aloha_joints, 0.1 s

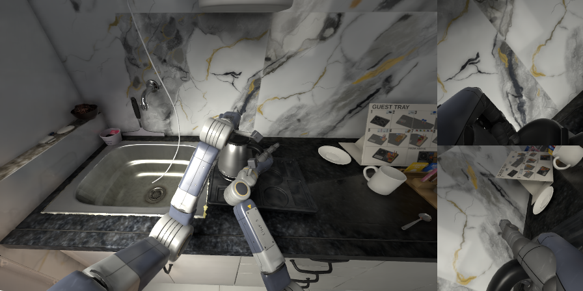R joints -23 23 -4 88 -76 -63 166, 630 -147 1010, 99 6 11, 8 -99 -15, 0, tips 66 95 79, 21 41 70, 5 40 60, -12 40 57, -29 46 64. L joints -20 54 -11 84 -8 -71 16, 647 -48 1069, 51 -13 -85, -82 21 -53, 0, tips 21 -44 80, 17 -47 124, 6 -44 74, -10 -40 66, -22 -39 60. Torso joints 525. Base. Camera 122 2 1400, 79 2 -61, 3 -100 0
[-0.350, 0.945, -0.195, 1.474, -0.147, -1.244, 0.275, 0.00, 0.021, -0.044, 0.080, 0.017, -0.047, 0.124, 0.006, -0.044, 0.074, -0.010, -0.040, 0.066, -0.022, -0.039, 0.060, -0.404, 0.409, -0.072, 1.542, -1.333, -1.096, 2.897, 0.00, 0.066, 0.095, 0.079, 0.021, 0.041, 0.070, 0.005, 0.040, 0.060, -0.012, 0.040, 0.057, -0.029, 0.046, 0.064, 0.525, 0.000, 0.000, 0.000]

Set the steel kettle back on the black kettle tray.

[-0.354, 0.952, -0.196, 1.478, -0.149, -1.257, 0.275, 0.00, 0.021, -0.044, 0.080, 0.018, -0.046, 0.124, 0.006, -0.044, 0.074, -0.010, -0.040, 0.067, -0.022, -0.039, 0.060, -0.410, 0.416, -0.066, 1.549, -1.313, -1.110, 2.894, 0.00, 0.064, 0.096, 0.080, 0.022, 0.044, 0.064, 0.005, 0.044, 0.056, -0.012, 0.041, 0.054, -0.029, 0.046, 0.063, 0.525, 0.000, 0.000, 0.000]
